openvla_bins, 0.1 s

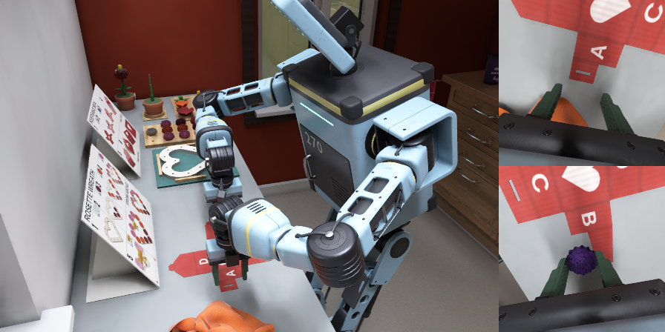R -79 157 1350, 2 87 50, -97 14 -21, 44. L -50 294 1125, 1 87 49, 97 -14 22, 63. Base. Camera 860, -2 -87 -49

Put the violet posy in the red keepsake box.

129 139 113 128 128 128 93 128 128 128 128 128 128 147 128 128 128
